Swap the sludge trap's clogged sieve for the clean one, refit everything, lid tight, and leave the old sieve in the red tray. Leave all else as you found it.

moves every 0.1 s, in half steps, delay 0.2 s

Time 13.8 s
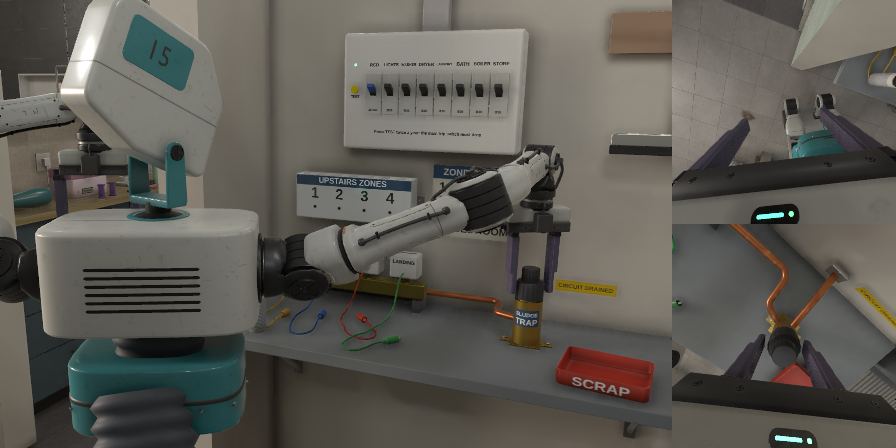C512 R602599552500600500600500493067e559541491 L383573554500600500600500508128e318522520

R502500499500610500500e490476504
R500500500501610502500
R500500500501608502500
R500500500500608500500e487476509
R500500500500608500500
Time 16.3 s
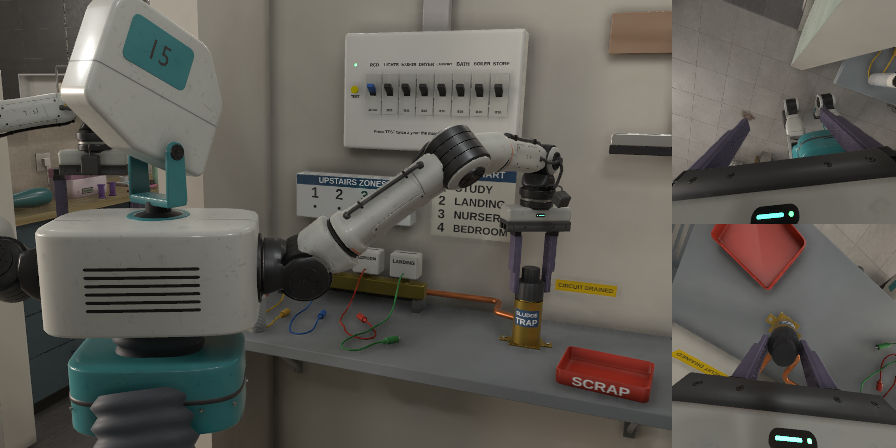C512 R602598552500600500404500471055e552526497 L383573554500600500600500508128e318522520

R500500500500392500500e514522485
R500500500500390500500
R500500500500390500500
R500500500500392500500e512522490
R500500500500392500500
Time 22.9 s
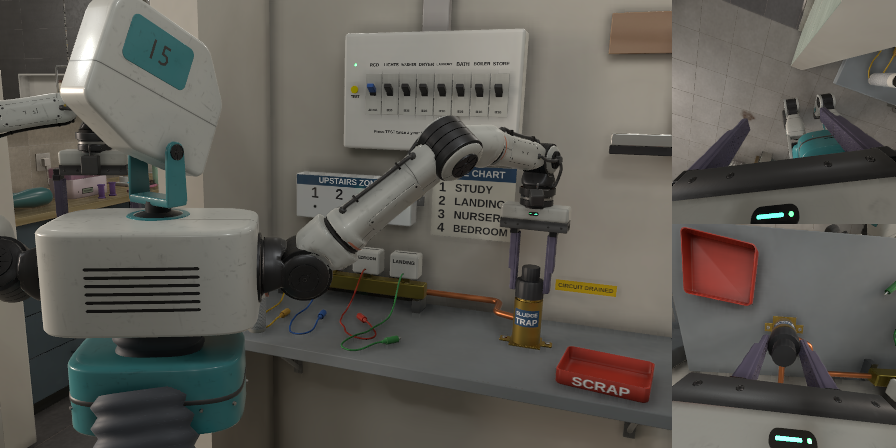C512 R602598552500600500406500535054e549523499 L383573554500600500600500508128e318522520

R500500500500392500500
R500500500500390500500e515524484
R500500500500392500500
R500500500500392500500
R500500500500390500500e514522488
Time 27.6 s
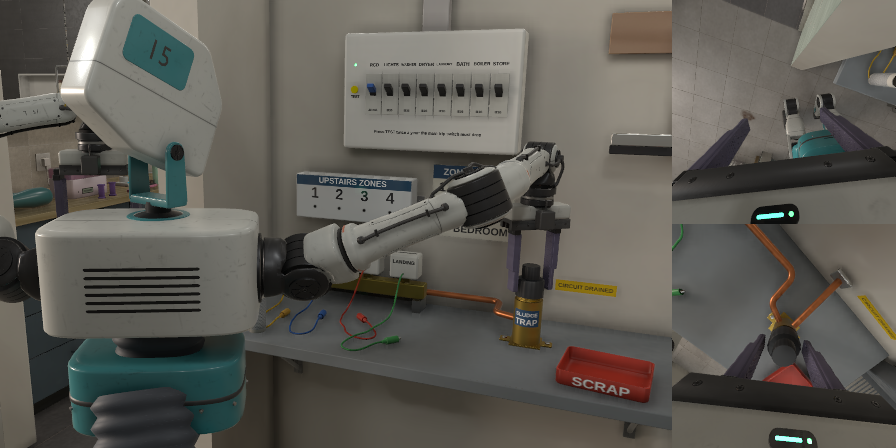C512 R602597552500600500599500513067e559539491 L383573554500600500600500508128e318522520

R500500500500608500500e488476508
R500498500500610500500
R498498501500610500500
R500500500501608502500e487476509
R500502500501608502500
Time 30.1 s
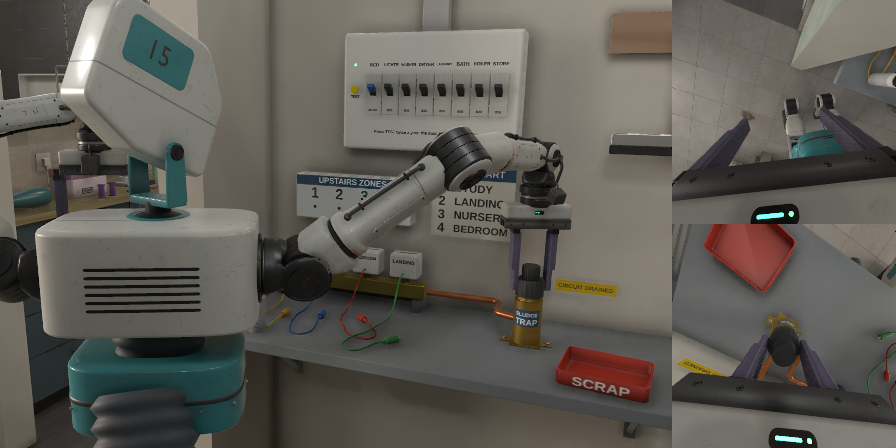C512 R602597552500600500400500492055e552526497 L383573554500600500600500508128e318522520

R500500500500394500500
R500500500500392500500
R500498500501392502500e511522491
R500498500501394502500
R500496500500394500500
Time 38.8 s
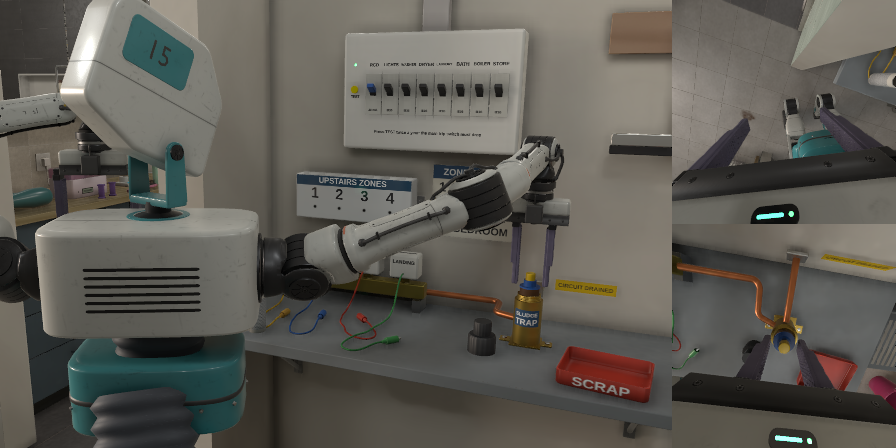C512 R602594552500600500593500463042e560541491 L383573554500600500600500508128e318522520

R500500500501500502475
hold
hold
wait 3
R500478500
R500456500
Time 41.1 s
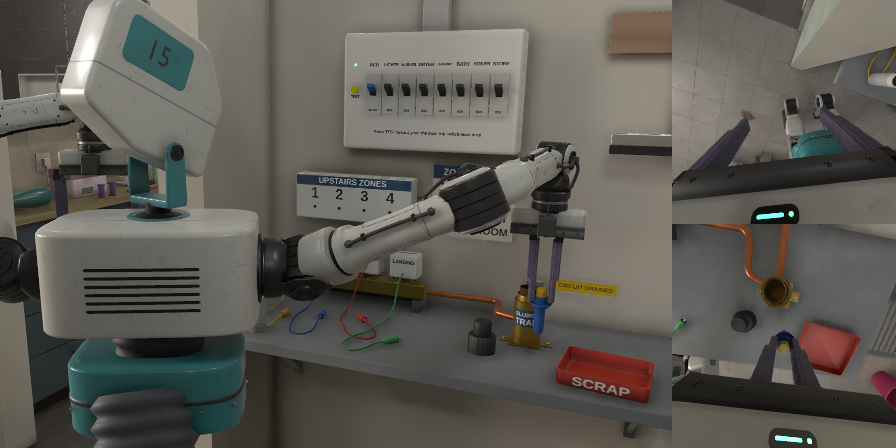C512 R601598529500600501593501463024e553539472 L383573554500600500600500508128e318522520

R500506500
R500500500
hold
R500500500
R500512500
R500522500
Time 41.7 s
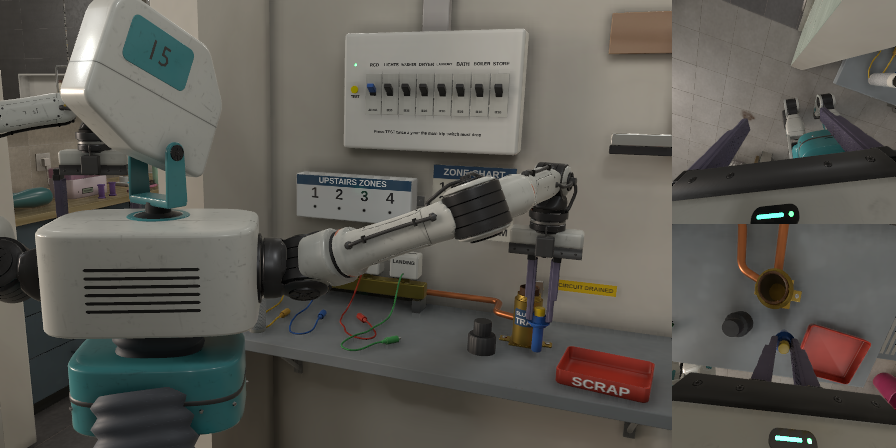C512 R601605529500600501593500463024e554541470 L383573554500600500600500508128e318522519

R500524500
R500518500
R500510500
hold
hold
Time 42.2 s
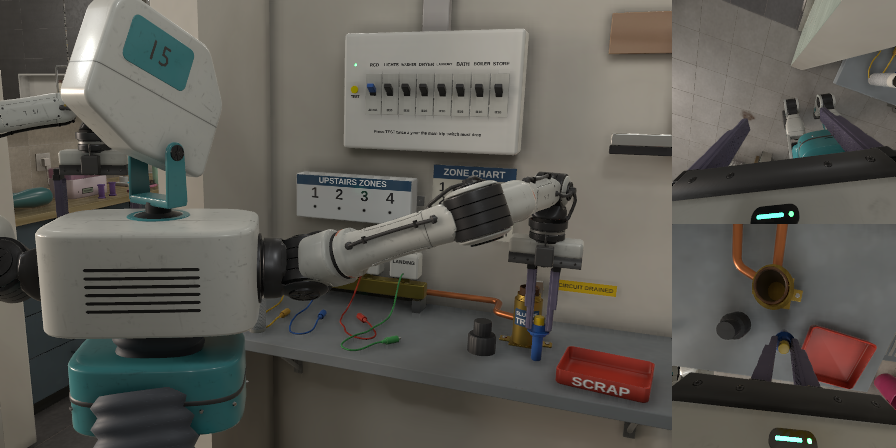C512 R601610529500600501593500463024e554543470 L383573554500600500600500508128e318522519

R500502500500500500516
hold
hold
hold
hold
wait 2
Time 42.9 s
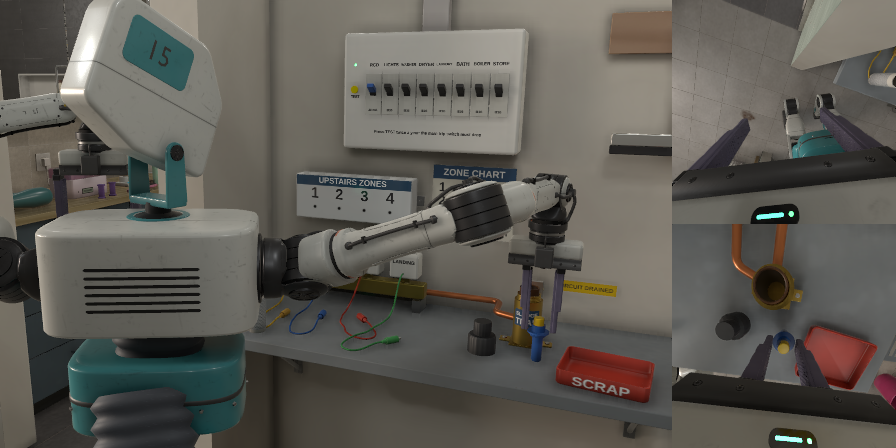C512 R601610529500600501593500463040e554543470 L383573554500600500600500508128e318522520

hold
R500486500
R500468500
R500444500
R501430504500500500522
R501430523
R503442543
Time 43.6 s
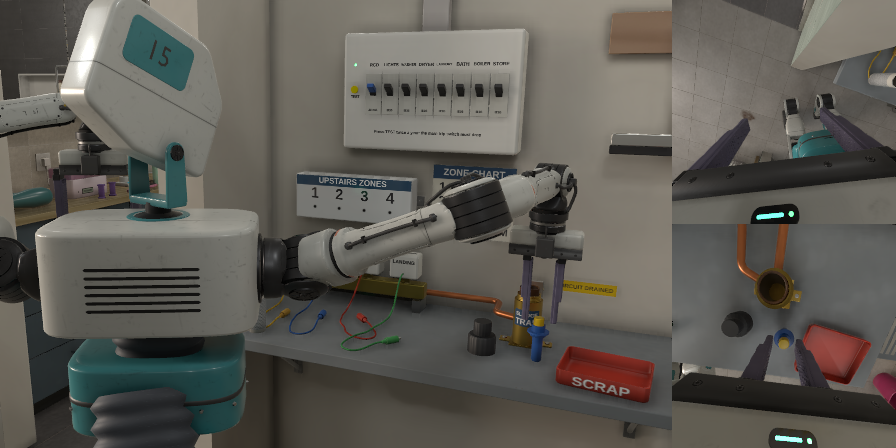C512 R601603529500600501593500463040e554541470 L383573554500600500600500508128e318522519

R504460563
R506474577
R505490575
R504504563
R503516540
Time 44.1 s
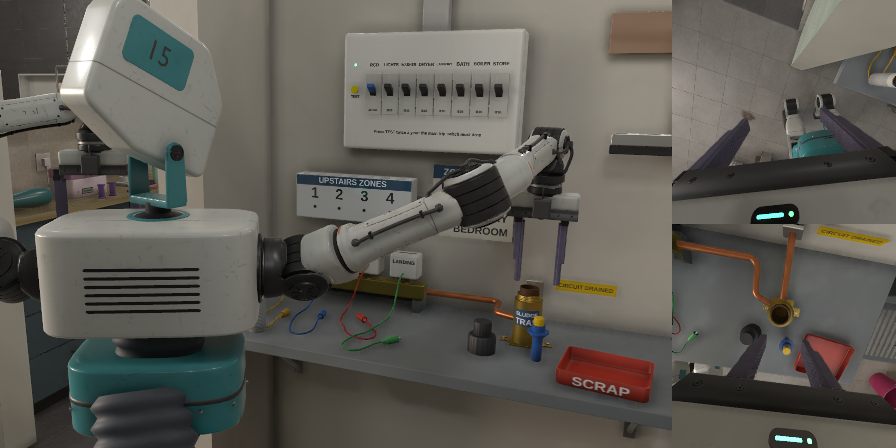C512 R602589542500600501593501463062e557538484 L383573554500600500600500508128e318522519

R501524520500500500500
R501516507
hold
hold
R500510497
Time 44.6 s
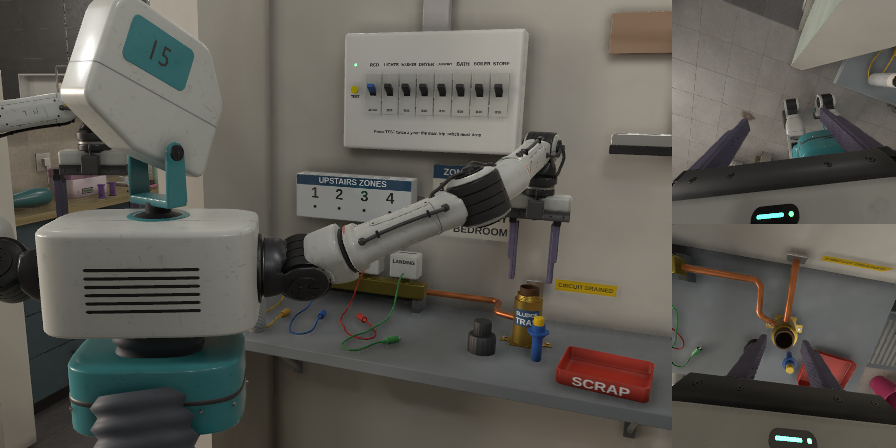C512 R602593552499600500593501463062e560540493 L383573554500600500600500508128e318522519

R500524497
R500528500
R500526500
R500514500
R500504500
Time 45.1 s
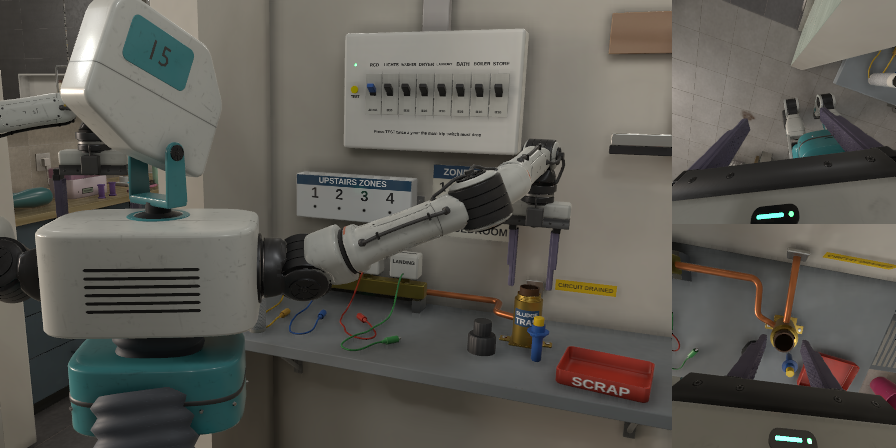C512 R602597552500600500593500463062e560542491 L383573554500600500600500508128e318522520

hold
R500500500500500500460
R500500500500500500460
R500500500500500500460
hold
R500500500500500500460
R500500500500500500461
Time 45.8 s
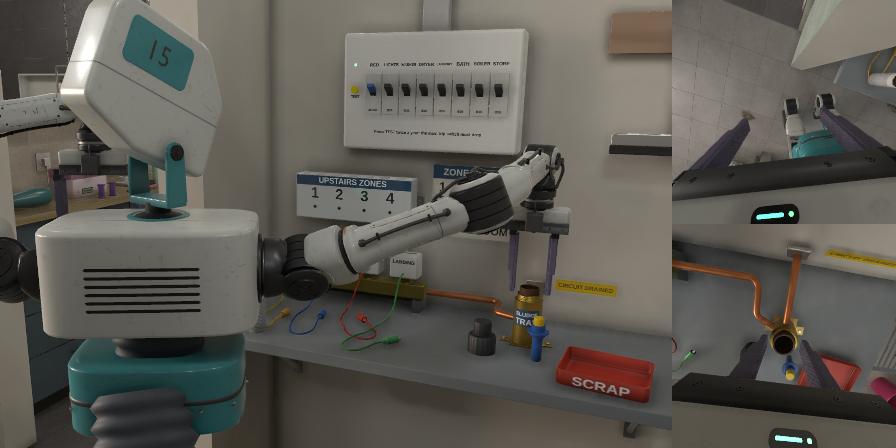C512 R602599552500600500593500463048e560543491 L383573554500600500600500508128e318522520

hold
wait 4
R500478500e495486504
R500454500
R500424500
R500400500
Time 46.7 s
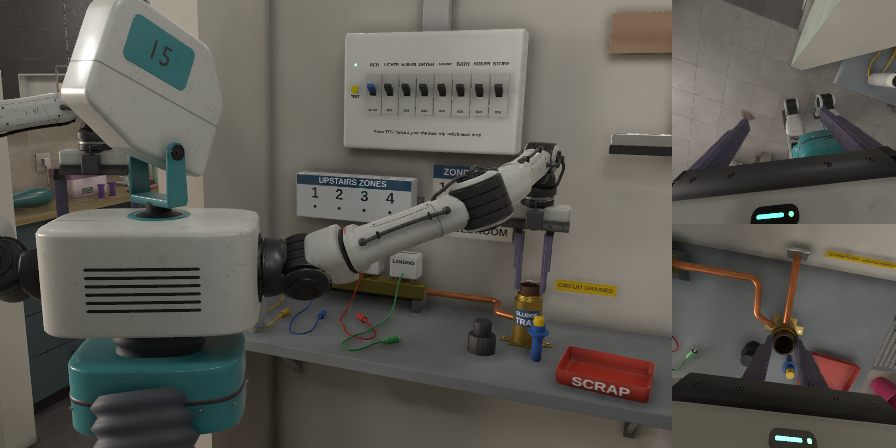C512 R602596552499600500593501463038e560542491 L383573554500600500600500508128e318522520

R500392500
R503400495e471450533
R510428478e472458516
R521478458e488484492
R534518436e503510463
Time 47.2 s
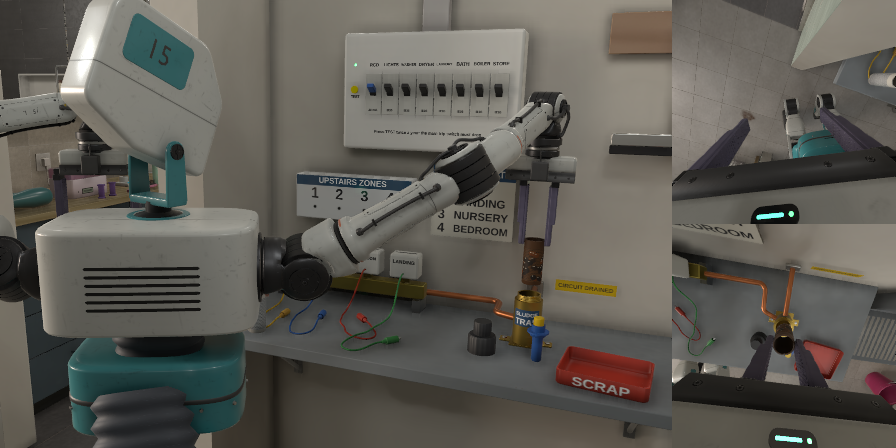C512 R603571551500600500593500463038e556532499 L383573554500600500600500508128e318522520

R541536419
R543542412
R544546414
R544546414
R544544414
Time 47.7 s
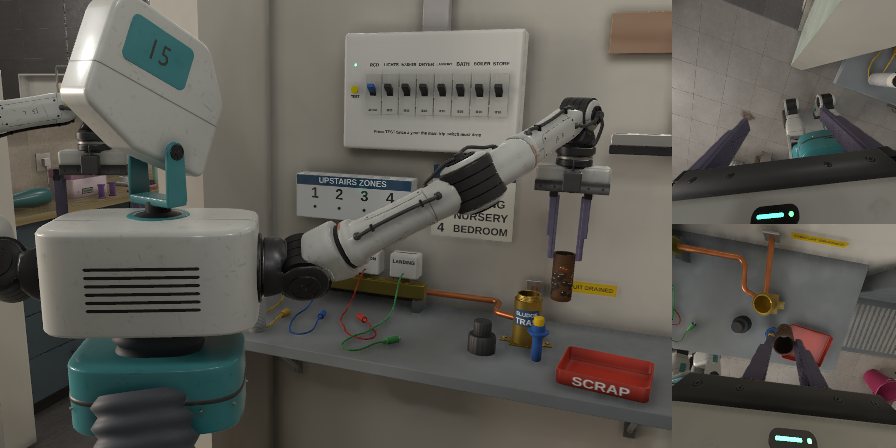C512 R614579529499600501593501463038e557536487 L383573554500600500600500508128e318522520

R543544415e499520469
R538546425
R526546451
R513544478
R503526492499500498500
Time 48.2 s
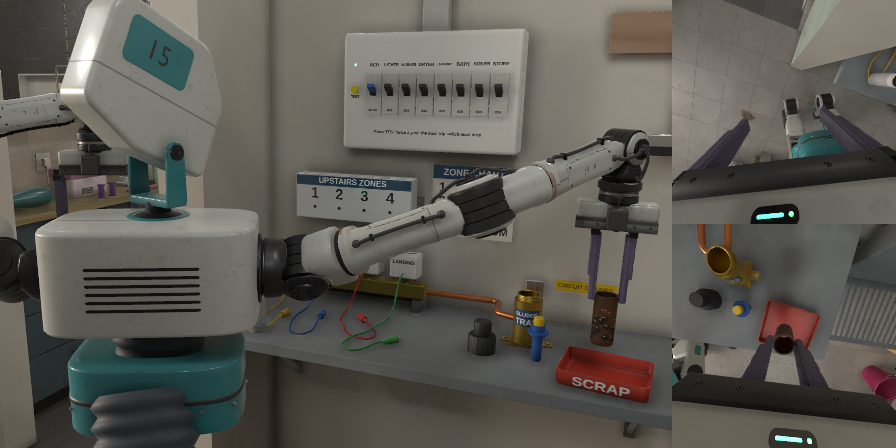C512 R624591508499600501593501463038e558543479 L383573554500600500600500508128e318522520

hold
hold
hold
R501512502
R501526502
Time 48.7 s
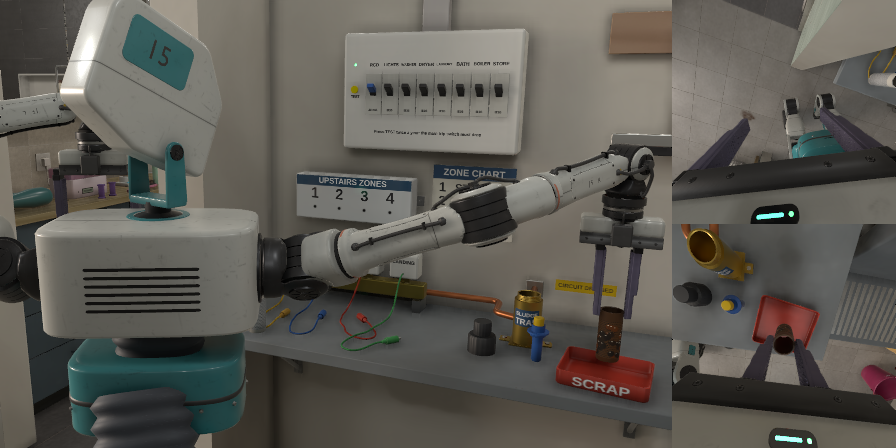C512 R625595507500600500593500463038e558545477 L383573554500600500600500508128e318522520

R498538501
R500542500
R500534500
R500522500
R500510500
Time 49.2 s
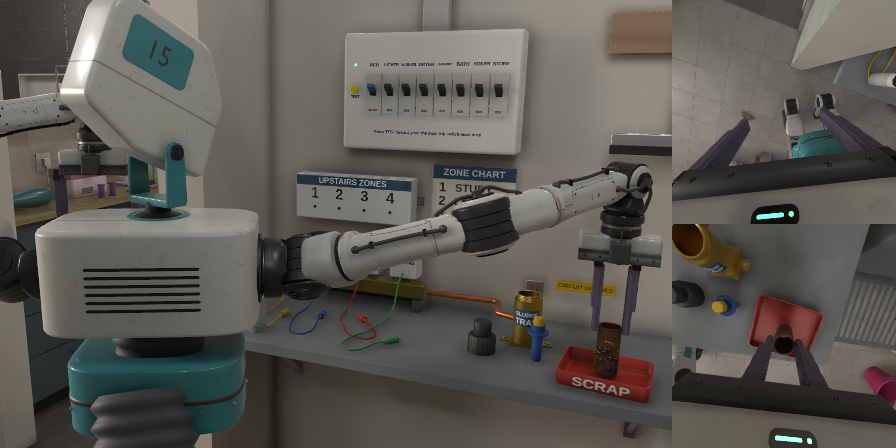C512 R625603507500600500593500463038e558548475 L383573554500600500600500508128e318522520

R500502500
hold
hold
R500502500500500500516
hold
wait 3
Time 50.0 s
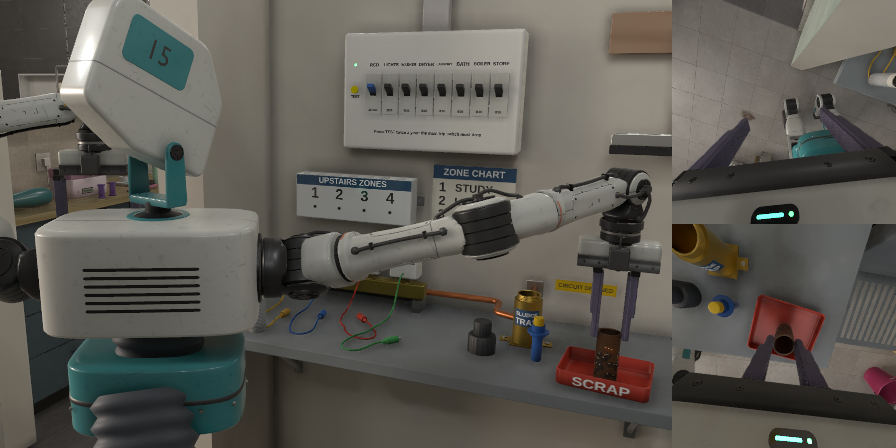C512 R625605507500600500593500463054e558549474 L383573554500600500600500508128e318522520

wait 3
R500478500
R497458503500500500504
R476450513
R454456527
R431472539e475474468
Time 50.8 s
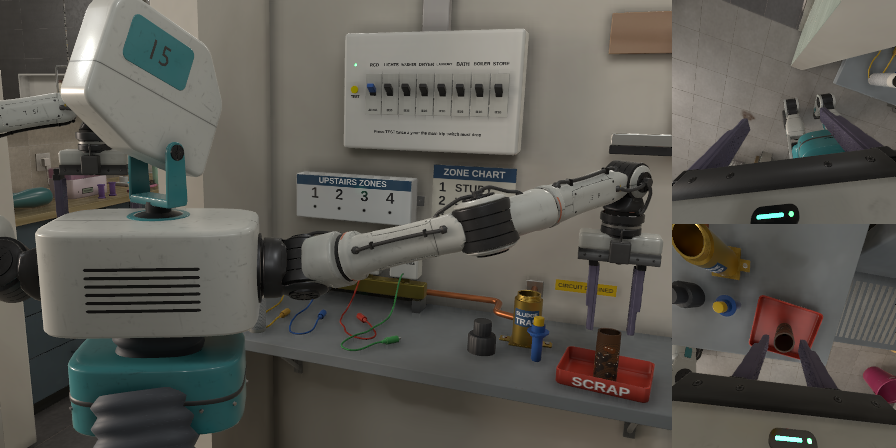C512 R624599508500600500593500463054e558546474 L383573554500600500600500508128e318522520

R413488549
R404496554
R403498556
R403498553
R403496553
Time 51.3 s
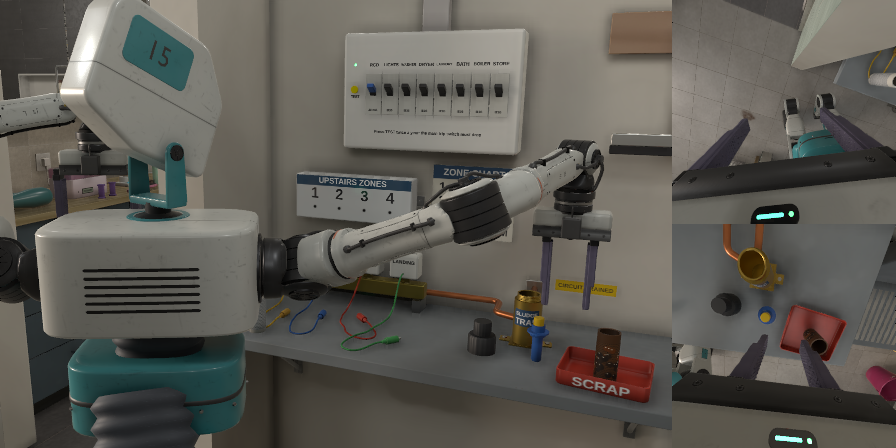C512 R605594519501600500593499463058e552541467 L383573554500600500600500508128e318522520

R403496553
R401498551e494484505
R400498550
R399498548
R399498545
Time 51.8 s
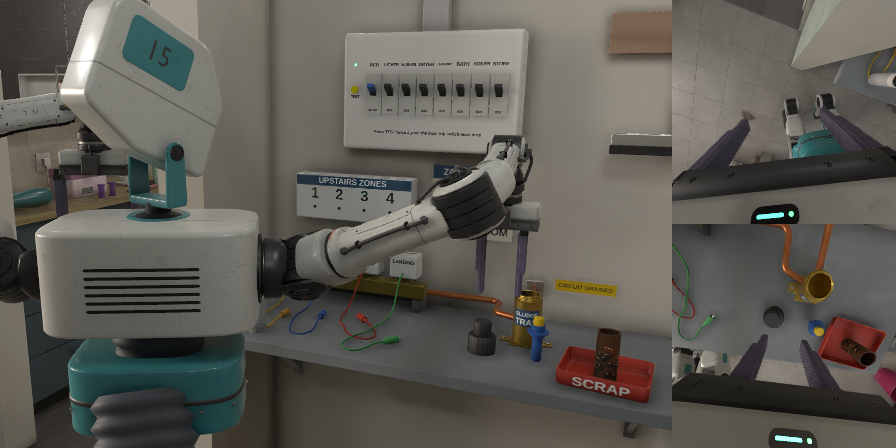C512 R578593533501600500593499463058e549538465 L383573554500600500600500508128e318522520

R398498544
R396498542
R395500541500500503504
R395500538e504476541
R394498537e500472545
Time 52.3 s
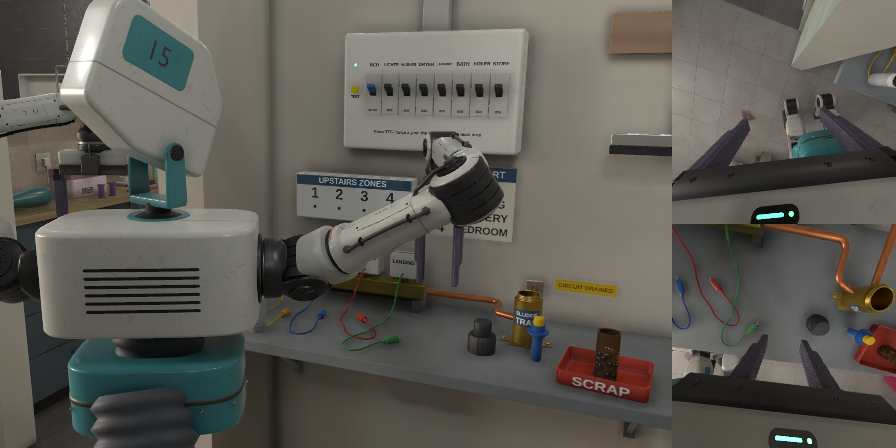C512 R548592546501600500593499463058e550532473 L383573554500600500600500508128e318522520

R394498534503500503500e496470551
R393500532e493470556
R392500531e500478567
R392498528e492474573
R392498525e488474577
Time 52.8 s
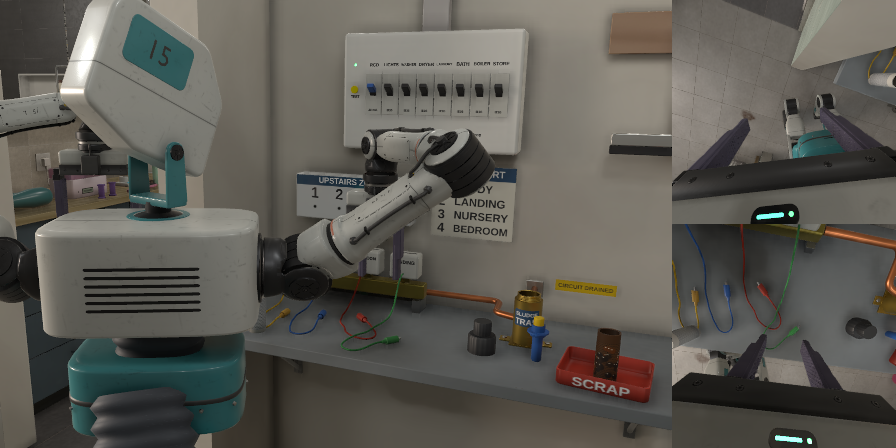C512 R522592554502600500593498463062e549525485 L383573554500600500600500508128e318522520

R391500524e484480585
R389500522e478482588
R389500522e467482587
R388498518e457482588
R388500515e453486589
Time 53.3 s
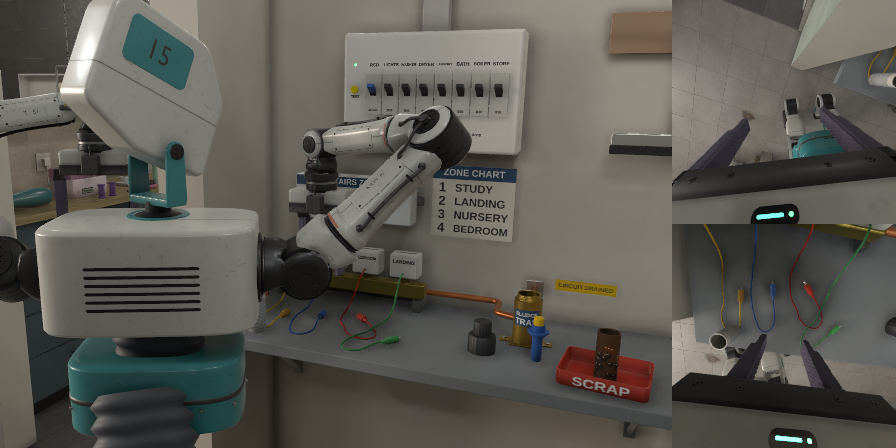C512 R493592560502600500593498463062e544517507 L383573554500600500600500508128e318522520

R393510514e451494590
R403522513e453506586
R434532510e471518567
R467536505e491524548
R487524503e503516524
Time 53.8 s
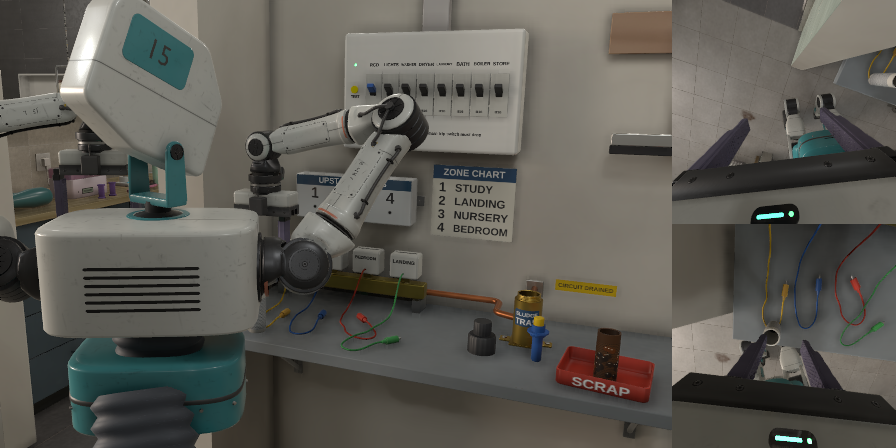C512 R462596564502600500593499463062e528515534 L383573554500600500600500508128e318522520

hold
hold
hold
hold
hold
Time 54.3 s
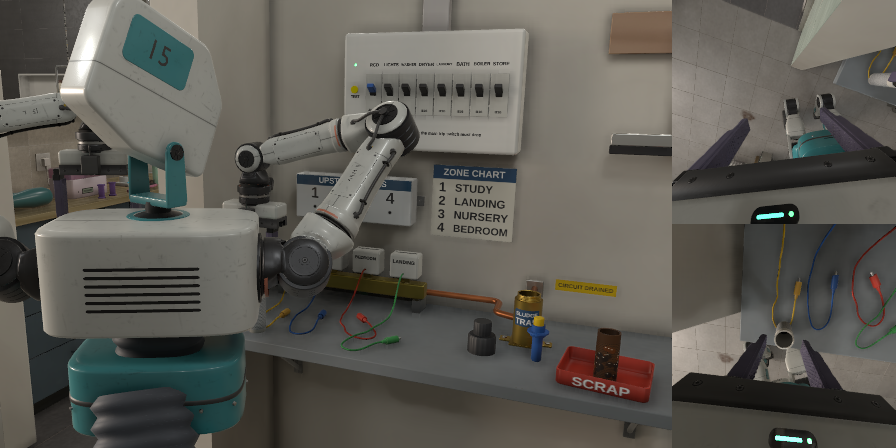C512 R460600564500600500593500463062e528516537 L383573554500600500600500508128e318522520

hold
R500498503
hold
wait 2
R500512500e502508509
R502524499e504516517
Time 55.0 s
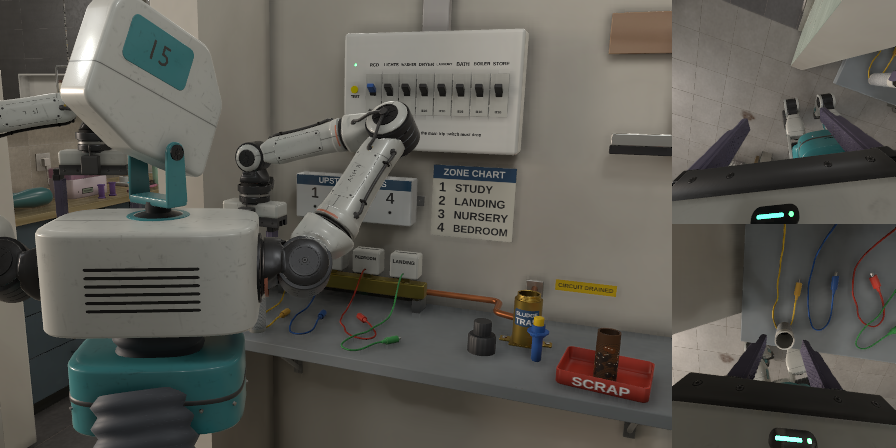C512 R460600565500600500593500463062e528517537 L383573554500600500600500508128e318522520

R503528500e506518519
R501526502e504516517
R500516500
hold
hold
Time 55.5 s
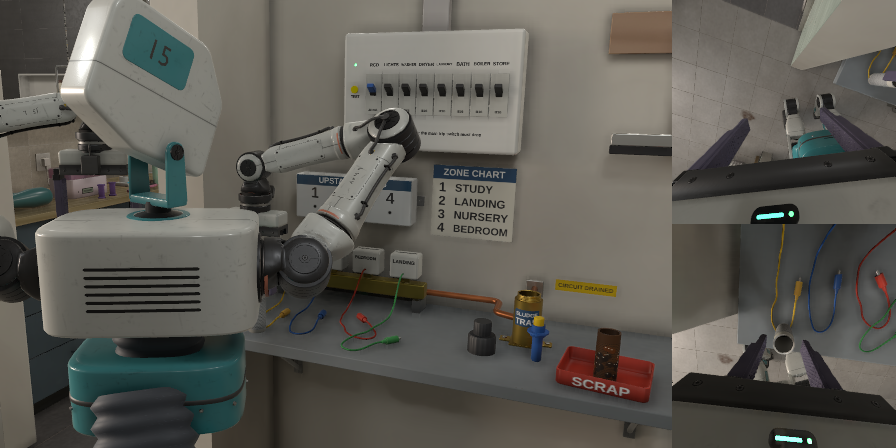C512 R460606565500600500593500463062e529520541 L383573554500600500600500508128e318522520

R500500500500500500460
R500500500500500500460
R500500500500500500460
hold
R500500500500500500460
R500500500500500500490
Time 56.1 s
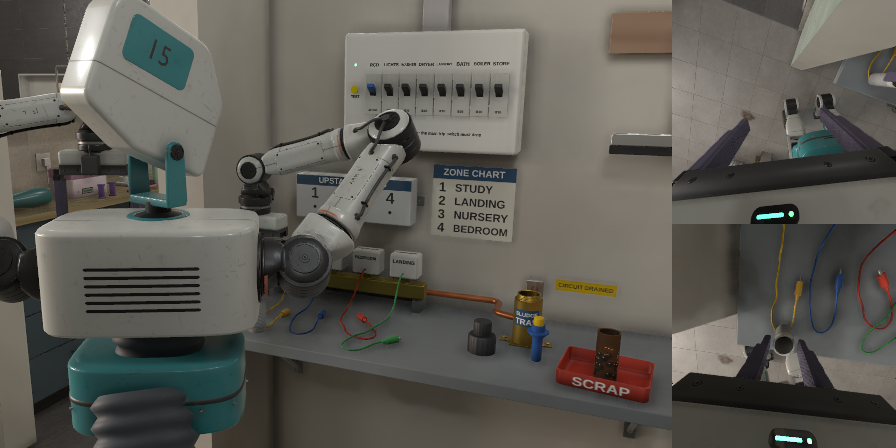C512 R460606565500600500593500463039e529520541 L383573554500600500600500508128e318522520

R500500500500500500490
R500500500500500500490
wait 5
R500480500e507508502
R504460499e516512500
R527448498e532512482
R554446495502500499500e548514464
R577458491503500497500e566528451
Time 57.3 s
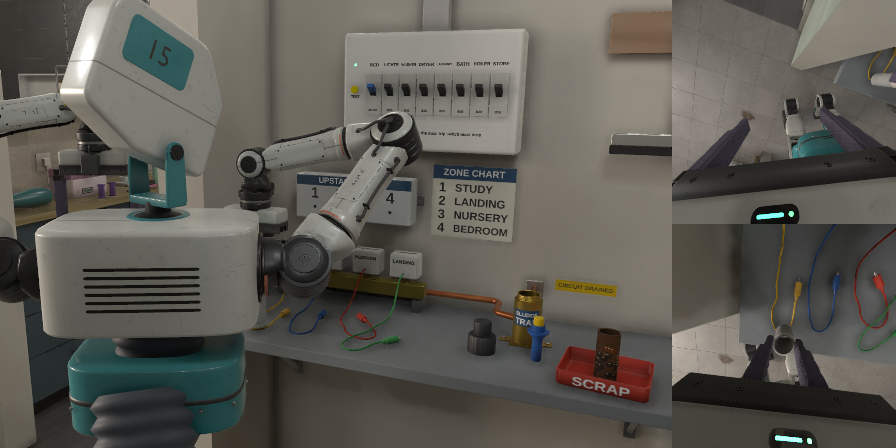C512 R460602565500600501593501463038e531522541 L383573554500600500600500508128e318522520

R594474490503500497500e572536440
R601482489503500497500
R603484487505500496500
R603484487
R603482490503500495500
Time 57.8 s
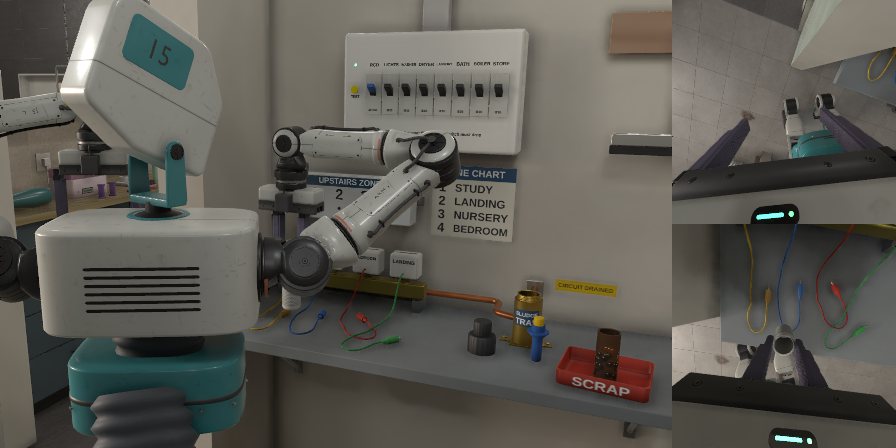C512 R482591562500600503593502463038e549531527 L383573554500600500600500508128e318522520

R603482490
R597484490505500496500
R576488493
R551492495e509522477
R537492497502502496500e502496469
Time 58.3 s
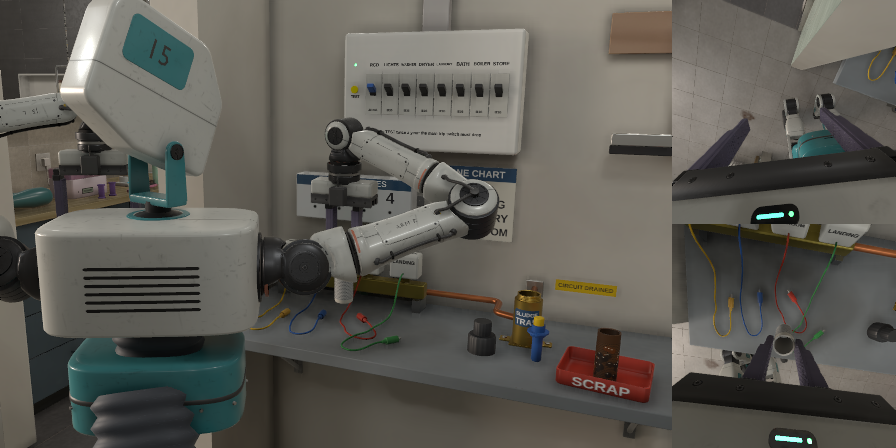C512 R511586559501600508593502463038e564555513 L383573554500600500600500508128e318522520

R536492498e503492463
R537492497e503494463
R541492496502500499500e501494459
R549492495e501494452
R556490494503500497500e499496450
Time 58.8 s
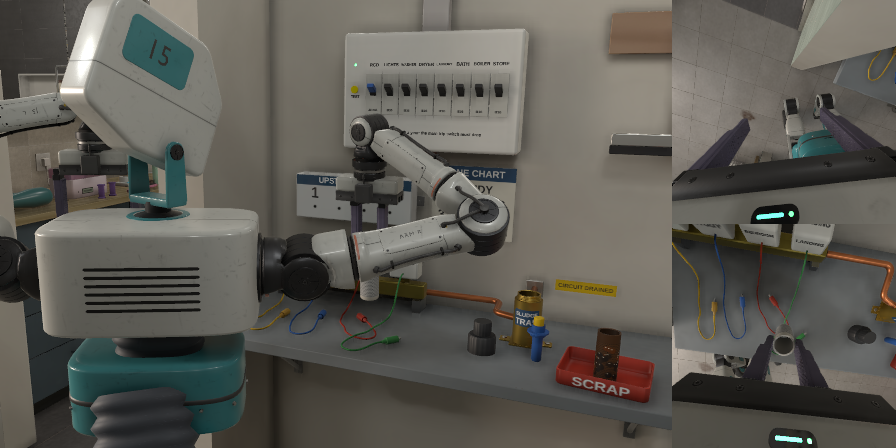C512 R522584558503600509593501463038e565555503 L383573554500600500600500508128e318522520

R560488493e496492450
R574486491503500497500e490482434
R591486489503500497500e480466419
R601484489503500497500e470454420
R603482487505500496500e465450432
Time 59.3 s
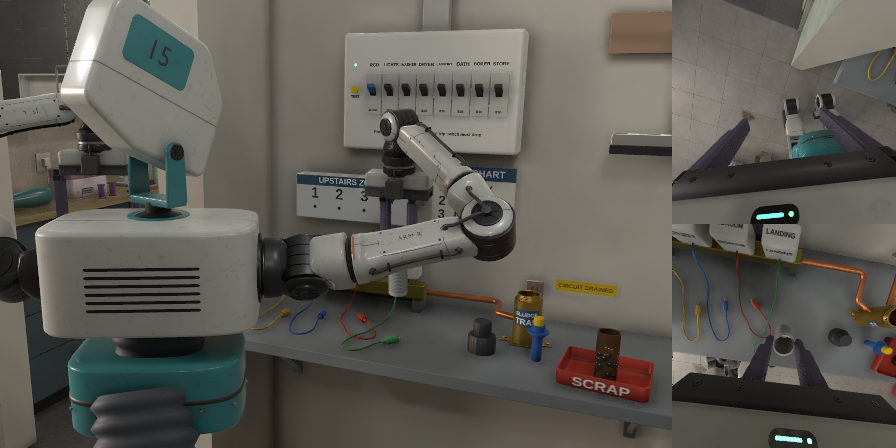C512 R537582556503599511593501463038e564553491 L383573554500600500600500508128e318522520

R601480489505502496500e464448446
R601480489505502496500e466448464
R603482490505500496500e478468484
R601482492505500496500e489482499
R601482492505500496500e492480509
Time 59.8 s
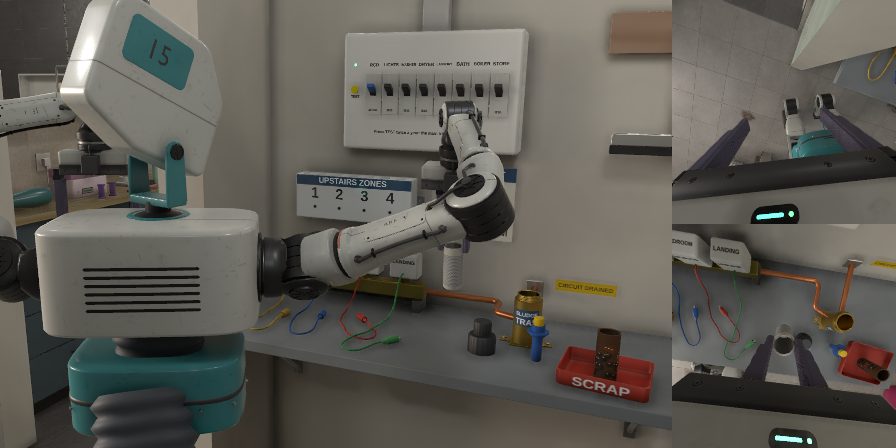C512 R568576552505599515593501463038e554539474 L383573554500600500600500508128e318522520

R601482492503500495500e500486518
R594486492503500495500e508496525
R584496493503500497500
R557512498
R528526502500500497500
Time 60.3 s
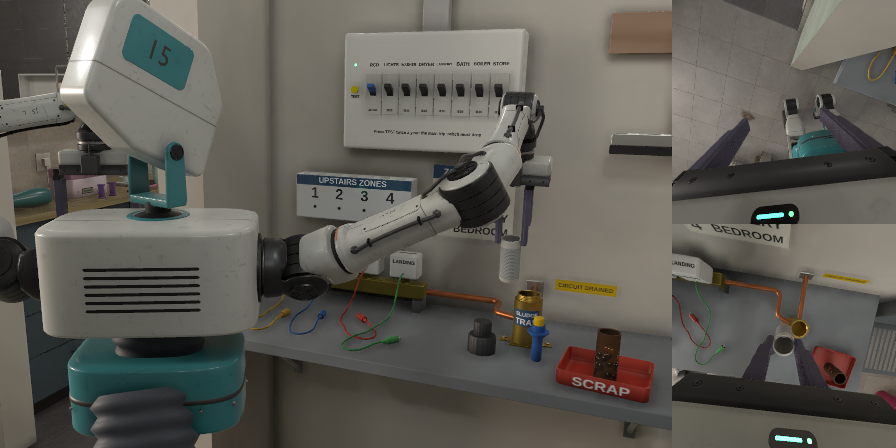C512 R595572549507598519593501463038e555537479 L383573554500600500600500508128e318522520

R510522502
hold
hold
hold
R498510501
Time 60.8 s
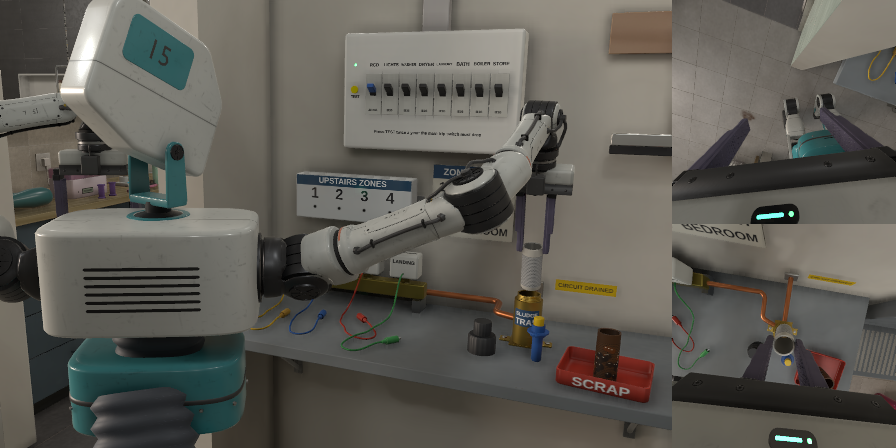C512 R601576549508598519593500463038e556539479 L383573554500600500600500508128e318522520

R498518501
R498520501
R500518500
R499510496
R499504496498500501500
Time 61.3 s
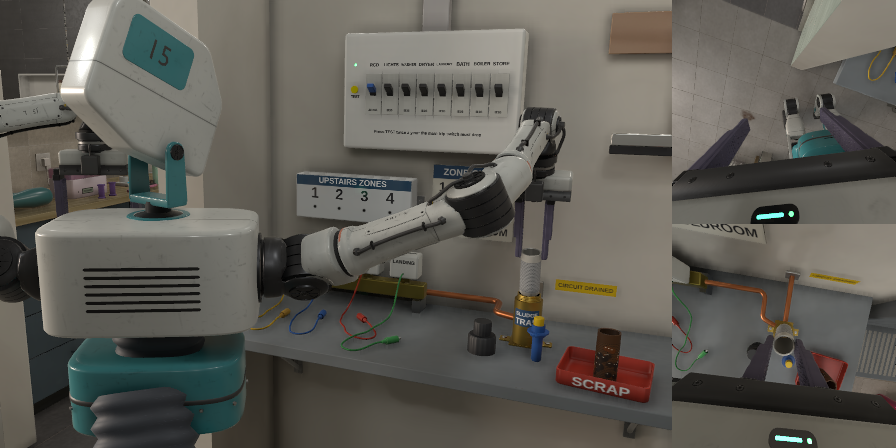C512 R601580549508598519593500463038e557541478 L383573554500600500600500508128e318522520

R500500500490500504500
R501502507482500507500
R505508515478500508500
R506516519477500510500e502480575
R505526515482500507500e498480555
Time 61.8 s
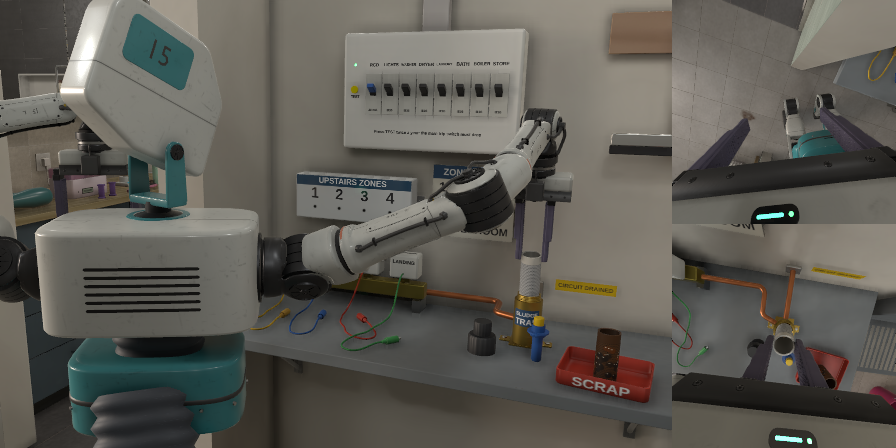C512 R601581550503600508593500463038e558539487 L383573554500600500600500508128e318522520

R502536509491500502500e499498517
R503544503e505512493
R501550502e507518486
R500546500
R500540500
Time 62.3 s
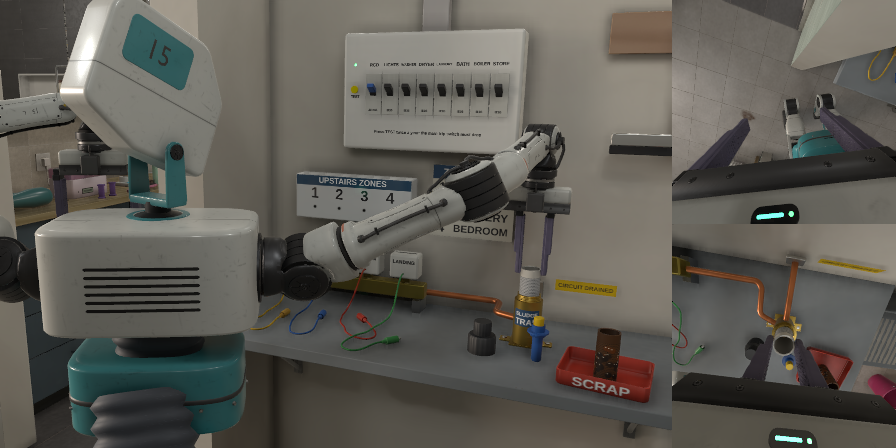C512 R602592552500600500593500463038e559539493 L383573554500600500600500508128e318522520

R500530500
R500520500
R500510500
hold
hold
